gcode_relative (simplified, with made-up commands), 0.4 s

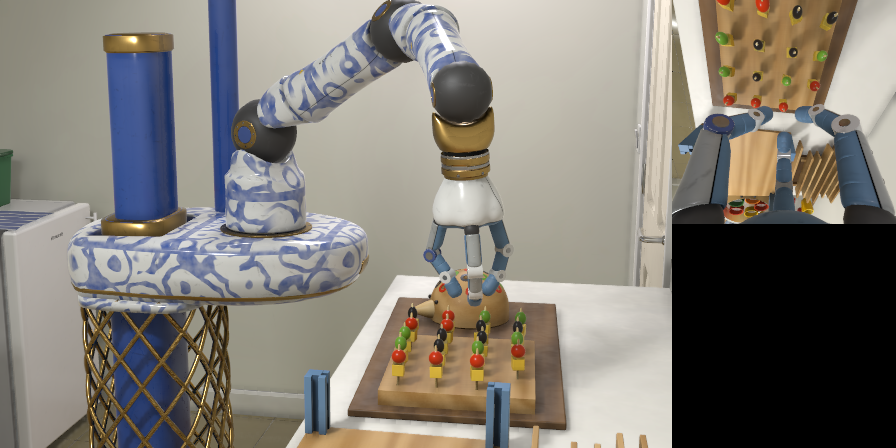R 453 -408 160, 6 9 -99, 94 -33 3, 30, tips 0 -23 146, 20 12 146, -20 12 146. Base. Camera 558 -1656 503, -22 96 -20, 98 22 -1

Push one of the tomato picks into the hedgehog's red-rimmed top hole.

G91 G1 X7.2 Y-13.3 Z-32.7 A1.6 B-0.9 C-6.6 S30.4
